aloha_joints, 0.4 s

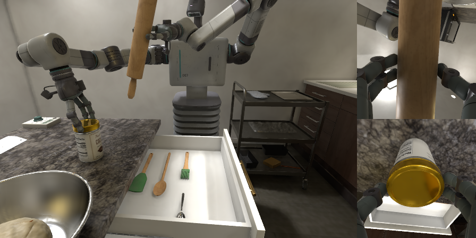R joints 90 32 -64 27 -101 101 -20, 706 -371 276, -5 21 -98, -97 -26 0, 78, tips 0 -50 145, 12 45 147, -12 46 146. L joints 144 9 -129 110 12 -40 56, 579 -186 546, 80 -59 -13, 56 81 -18, 49, tips 0 35 145, 12 -32 146, -12 -31 146. Torso joints 288. Camera 1236 -2 493, -93 -10 -35, -10 100 -1
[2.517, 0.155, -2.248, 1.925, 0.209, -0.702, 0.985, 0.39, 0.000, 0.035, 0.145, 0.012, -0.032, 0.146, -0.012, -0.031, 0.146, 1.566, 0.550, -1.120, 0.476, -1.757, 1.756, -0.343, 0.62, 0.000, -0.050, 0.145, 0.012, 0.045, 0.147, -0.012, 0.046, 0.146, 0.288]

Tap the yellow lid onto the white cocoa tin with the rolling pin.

[2.378, -0.009, -2.255, 1.609, 0.212, -0.597, 0.973, 0.27, 0.000, 0.005, 0.137, 0.012, -0.010, 0.140, -0.012, -0.010, 0.140, 1.562, 0.547, -1.122, 0.471, -1.758, 1.752, -0.346, 0.51, 0.000, -0.038, 0.145, 0.012, 0.035, 0.146, -0.012, 0.038, 0.146, 0.289]
